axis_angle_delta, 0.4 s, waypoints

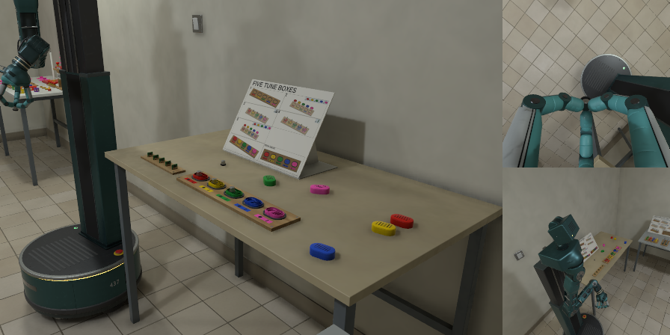R 220 88 175, 10 -24 -97, -100 -2 -9, 10, tips 0 -13 136, 11 6 136, -12 7 136. Base. Camera 887 1816 495, -72 -61 -32, -65 76 0

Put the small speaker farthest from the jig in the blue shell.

position: 0.0 0.1 0.0; gripper: 0.6; thumb: 0.0 0.1 -0.1; index: -0.1 -0.2 -0.1; middle: 0.1 -0.2 -0.1
base: 7.3 0.6 10.2
